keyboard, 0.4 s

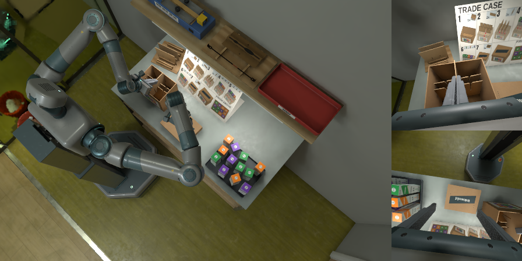R -155 1464 495, 0 100 0, -74 0 67, 128. L -317 1536 748, 40 78 48, 77 0 -64, 2. Base. Camera 1723, -5 96 28, 100 5 0

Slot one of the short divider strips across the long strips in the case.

L> f10 x2
